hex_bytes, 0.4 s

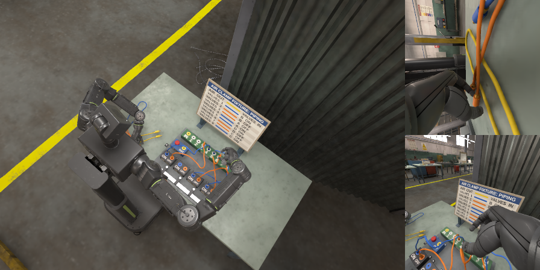R 216 1217 458, -53 82 23, 40 0 92, 14, tips 12 21 104, 13 58 105, 5 36 62, -8 34 56, -18 32 50. L -261 1649 671, 46 71 -53, 75 0 66, 14, tips 13 -21 105, 12 -58 105, 6 -37 62, -8 -34 55, -18 -33 50. Base. Camera 1652, 9 90 42, 100 -10 0

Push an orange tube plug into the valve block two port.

800800800800800800D258008008008008008008008008008008008008008008008117E781D7F1803810EC77FC7B880A80E84C800800800800800800800800800800800800800
